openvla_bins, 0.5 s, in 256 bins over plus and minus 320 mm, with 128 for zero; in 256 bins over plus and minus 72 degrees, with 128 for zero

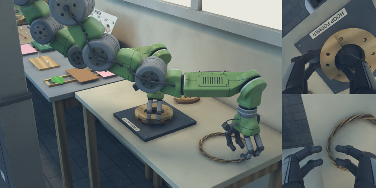R 341 200 1199, 2 91 42, -43 -37 82, 30, tips 18 -23 131, 18 23 131, -18 23 131, -18 -23 130. L 50 91 1411, -6 92 38, 6 -37 93, 35, tips 18 25 146, 18 -27 146, -18 -26 146, -18 25 146. Base. Camera 721, -2 -91 -42

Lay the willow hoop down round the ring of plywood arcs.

128 128 128 128 128 128 61 128 128 128 128 128 128 128 128 128 128 128 128 128 132 130 128 128 128 41 128 128 128 128 128 128 128 128 128 128 128 128 128 128 128
